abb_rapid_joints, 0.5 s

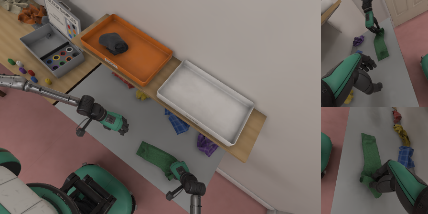R joints 50 75 -54 106 91 -59 -38, 453 -301 51, -7 -15 -99, 48 86 -17, 1, tips 15 37 126, 22 53 127, 3 52 127, -12 47 122, -27 49 109. L joints -54 133 52 119 107 -30 -12, 434 56 142, -1 0 -100, -34 94 0, 49, tips 15 -15 124, 21 -79 126, 4 -79 126, -13 -80 122, -27 -82 109. Torso joints 224. Base. Camera 322 -179 978, 38 15 -91, 58 -81 11
T_ROB_R: MoveAbsJ [49.6,74.6,-54.3,105.8,91.4,-58.8,-38.1], vmax, fine, tool0;
T_ROB_R: g_MoveTo 1.1;
T_ROB_R: Set_thumb [15.5,36.7,125.7];
T_ROB_R: Set_index [22.1,53.2,126.5];
T_ROB_R: Set_middle [2.7,52.4,127.0];
T_ROB_R: Set_ring [-12.3,46.8,122.0];
T_ROB_R: Set_little [-27.1,48.6,109.1];
T_ROB_L: MoveAbsJ [-54.3,133.2,52.1,118.6,106.9,-30.1,-11.9], vmax, fine, tool0;
T_ROB_L: g_MoveTo 49.4;
T_ROB_L: Set_thumb [14.7,-14.8,124.3];
T_ROB_L: Set_index [20.6,-79.1,125.7];
T_ROB_L: Set_middle [4.2,-79.2,125.7];
T_ROB_L: Set_ring [-12.7,-79.8,121.5];
T_ROB_L: Set_little [-27.4,-82.3,109.4];
Set_torso [224.3];
Set_base [0.0,0.0,0.0];

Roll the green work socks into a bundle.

T_ROB_R: MoveAbsJ [59.1,61.6,-58.3,102.1,78.1,-79.4,-34.9], vmax, fine, tool0;
T_ROB_R: g_MoveTo 0.0;
T_ROB_R: Set_thumb [21.5,85.7,96.8];
T_ROB_R: Set_index [17.7,25.1,112.4];
T_ROB_R: Set_middle [5.4,35.7,117.8];
T_ROB_R: Set_ring [-12.3,46.6,121.9];
T_ROB_R: Set_little [-27.0,48.6,109.1];
T_ROB_L: g_MoveTo 49.7;
T_ROB_L: Set_thumb [14.8,-14.5,124.3];
T_ROB_L: Set_index [20.6,-79.2,125.7];
T_ROB_L: Set_middle [4.2,-79.3,125.7];
T_ROB_L: Set_ring [-12.7,-79.6,121.5];
T_ROB_L: Set_little [-27.3,-82.4,109.4];
Set_base [0.0,-0.1,0.0];
